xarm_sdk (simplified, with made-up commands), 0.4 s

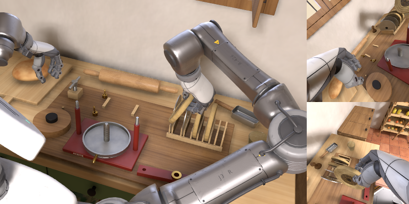R 596 -250 277, 41 38 -83, -2 -91 -42, 10, tips 16 37 134, 25 63 135, 7 63 135, -12 62 132. L 586 222 222, 0 0 -100, -93 36 0, 30, tips 15 -28 134, 25 -74 135, 6 -74 135, -11 -74 131. Base. Camera -257 -380 929, 75 21 -62, 33 -94 7
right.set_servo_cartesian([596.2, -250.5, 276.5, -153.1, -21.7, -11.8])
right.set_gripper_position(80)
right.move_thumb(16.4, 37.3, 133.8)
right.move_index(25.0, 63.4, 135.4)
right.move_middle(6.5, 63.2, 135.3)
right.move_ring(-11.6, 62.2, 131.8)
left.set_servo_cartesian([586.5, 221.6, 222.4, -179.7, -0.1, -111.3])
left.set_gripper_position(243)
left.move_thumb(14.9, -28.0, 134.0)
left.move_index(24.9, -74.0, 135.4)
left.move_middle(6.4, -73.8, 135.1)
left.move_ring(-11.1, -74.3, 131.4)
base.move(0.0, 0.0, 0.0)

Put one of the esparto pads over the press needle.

right.set_servo_cartesian([566.5, -148.3, 279.2, -128.0, -15.9, -22.2])
right.set_gripper_position(0)
right.move_thumb(18.4, 66.3, 121.8)
right.move_index(22.8, 47.9, 129.4)
right.move_middle(5.7, 55.1, 131.5)
right.move_ring(-11.6, 56.2, 128.8)
left.set_servo_cartesian([589.0, 237.3, 223.7, -179.8, -0.1, -115.3])
left.set_gripper_position(242)
left.move_thumb(15.0, -28.0, 134.0)
left.move_index(24.9, -74.6, 135.5)
left.move_middle(6.4, -73.1, 135.1)
base.move(0.1, 0.1, 0.0)
